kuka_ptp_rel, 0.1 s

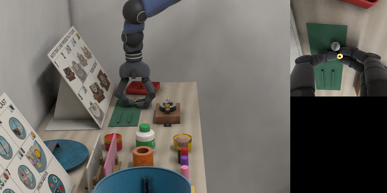R joints 113 41 -133 87 -63 18 -52, 850 -408 805, 0 0 -100, -99 -11 0, 5, tips 0 -15 157, 15 12 159, -15 13 160. Torso joints 585. Base. Camera 495 1182 1459, 19 -92 -36, -98 -18 -5

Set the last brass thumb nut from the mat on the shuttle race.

PTP_REL {A1 -0.13, A2 0.27, A3 0.61, A4 0.01, A5 -0.58, A6 -0.19, A7 -0.24}
GRIP(0.0)
